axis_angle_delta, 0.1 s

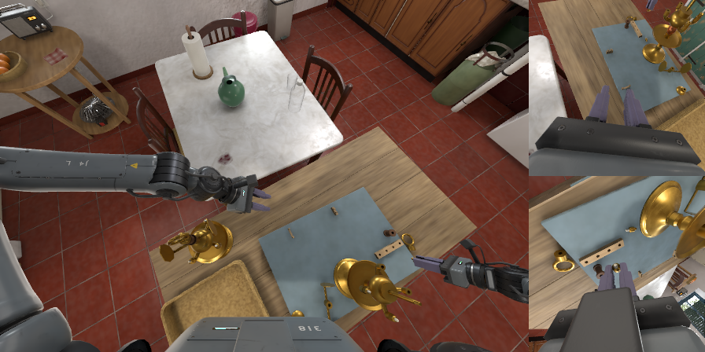R 159 -565 143, 19 46 -87, -35 86 38, 14. L 340 -2 303, -6 -70 -71, -100 9 -1, 29. Base. Head 0 69. Camera 216 0 853, 36 0 -93, 0 -100 0

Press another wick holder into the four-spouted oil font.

right position: -0.1 1.8 2.1; rotation: 0.05 0.77 -0.64 14.0; gripper: 0.0
left position: 0.0 0.0 0.0
base: 0.0 0.0 0.0
head: 0.1 -0.1
